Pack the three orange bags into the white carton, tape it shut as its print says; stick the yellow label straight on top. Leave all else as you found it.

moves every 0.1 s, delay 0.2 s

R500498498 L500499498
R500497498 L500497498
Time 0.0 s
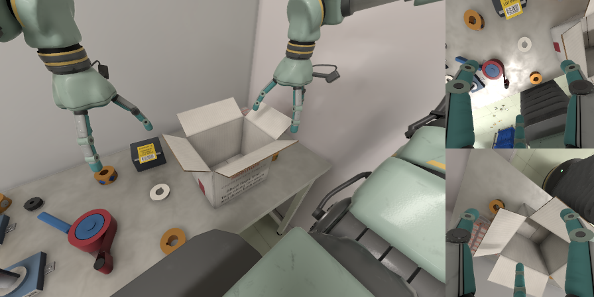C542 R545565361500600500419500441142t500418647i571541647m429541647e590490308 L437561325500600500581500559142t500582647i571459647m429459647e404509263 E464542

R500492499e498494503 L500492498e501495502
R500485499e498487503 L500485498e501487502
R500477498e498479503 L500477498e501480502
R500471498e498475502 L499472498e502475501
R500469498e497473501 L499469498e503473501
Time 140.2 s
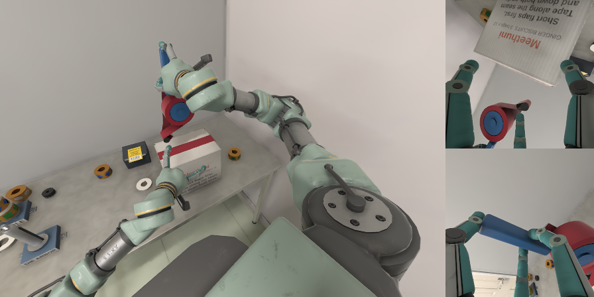C543 R461547383448515584498598482063t500428647i515517648m483518648e549568357 L461616349502541591444576467142t500582647i571459646m430460648e413615248 E459543

R502497499500500501500
hold
hold
hold
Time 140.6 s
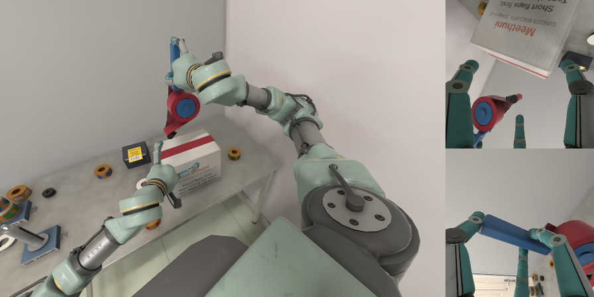C543 R465545386447515584494598479064t500428647i515517648m483518648e556567356 L457612349502541591445576467142t500582647i571459646m429459646e409613249 E459543

Rt499514502i469484480m533483478
hold
R500498496 L500498497
Ri470484480m532483479
hold
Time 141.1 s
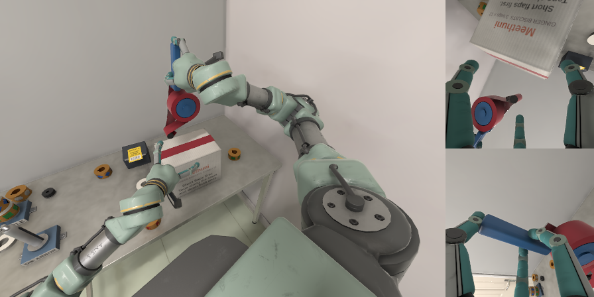C543 R466545386447514584493598479063t500428647i515517648m483518648e556567356 L457612349502540591444576467142t500582647i571459646m429459646e409613248 E459543

hold
R500497497500500501500
B501502500
R500497497 B503508500
B506516500
B510524499
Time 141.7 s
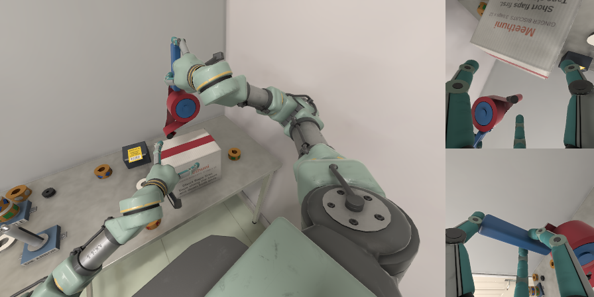C543 R465545385447514584493597479063t500428647i515517648m483518648e554567355 L457612348502541591444576467142t500582647i571459646m429459646e408613248 E459543

Ri469484480m533482478 B513532499
B515539500
B517545500
Rm533483479 B520550499
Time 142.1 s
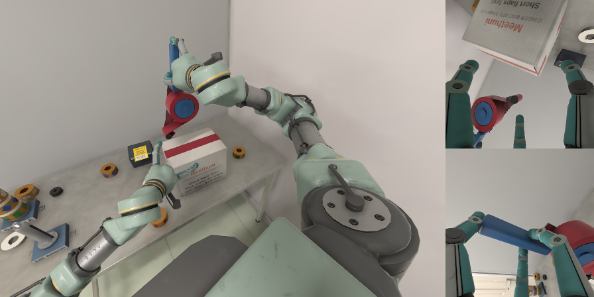C543 R464545385447514584493597479063t500428647i515517648m483518648e551567355 L456612348502541591444576467142t500582647i571459646m429459646e405613246 E459543

B522555499
L501499499 B523558499
B524562499
B525564499
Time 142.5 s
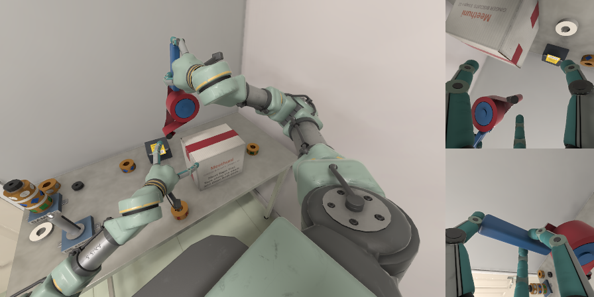C543 R465545385447514584493597479063t500428647i515517648m483518648e551567355 L456612348502541591444576467142t500582647i571459646m429459646e405613247 E459543

B526566499
B527566499
B526566499
B525564499
